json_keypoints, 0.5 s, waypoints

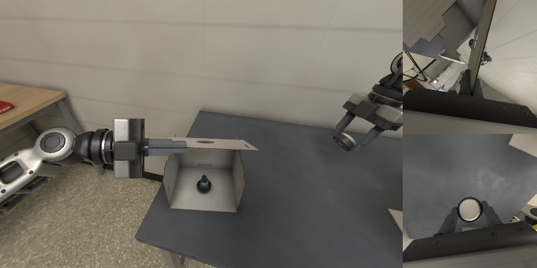R 334 -518 155, -1 23 -97, -100 4 2, 54. L 365 -53 229, -15 -98 -14, 53 -20 82, 1. Base. Head -17 40. Camera 121 -25 466, 73 -22 -64, -29 -96 0
{"right": {"points": [334.7, -545.4, 271.6, 370.6, -519.2, 154.2, 296.9, -516.1, 155.5]}, "left": {"points": [382.7, 64.6, 246.0, 370.3, -55.0, 238.1, 359.1, -50.8, 220.7]}, "base": [0.0, 0.0, 0.000], "head": [-0.293, 0.696]}

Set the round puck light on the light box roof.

{"right": {"points": [317.5, -445.6, 294.9, 349.4, -367.8, 203.6, 285.4, -366.9, 204.4]}, "left": {"points": [355.6, 74.1, 182.4, 343.9, -45.7, 185.5, 339.8, -44.1, 166.0]}}
